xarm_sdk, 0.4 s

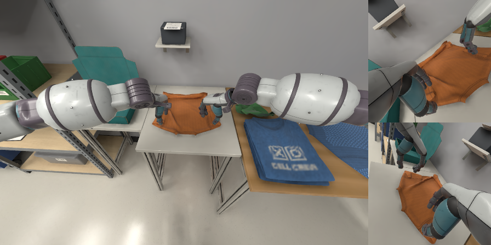R 696 -127 88, 1 0 -100, 76 65 1, 49, tips 21 23 153, 30 93 155, 6 93 155. L 702 110 89, 1 0 -100, -99 16 -1, 49, tips 21 -23 153, 30 -93 155, 6 -93 155. Base. Head 0 48. Camera 217 0 583, 67 0 -74, 0 -100 0
right.set_servo_cartesian([695.8, -127.5, 88.3, 179.4, 0.5, 130.3])
right.set_gripper_position(352)
right.move_thumb(21.1, 23.2, 153.3)
right.move_index(29.9, 92.9, 154.8)
right.move_middle(5.7, 92.9, 154.6)
left.set_servo_cartesian([702.3, 110.2, 89.0, -179.5, 0.1, -99.3])
left.set_gripper_position(350)
left.move_thumb(21.3, -23.4, 153.2)
left.move_index(29.8, -92.7, 154.8)
left.move_middle(5.8, -92.9, 154.5)
base.move(0.0, 0.0, 0.0)
head.move(0.0, 48.1)

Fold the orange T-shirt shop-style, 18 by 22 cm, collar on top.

right.set_servo_cartesian([695.5, -124.4, 83.5, 179.0, 0.2, 129.8])
right.set_gripper_position(341)
right.move_thumb(21.1, 24.3, 153.3)
right.move_index(30.0, 91.6, 154.8)
right.move_middle(5.7, 91.7, 154.6)
left.set_servo_cartesian([703.3, 108.0, 83.7, -178.9, 0.2, -100.5])
left.set_gripper_position(338)
left.move_thumb(21.5, -23.4, 153.2)
left.move_index(29.8, -91.3, 154.8)
left.move_middle(5.8, -91.7, 154.6)
base.move(0.0, 0.2, 0.0)
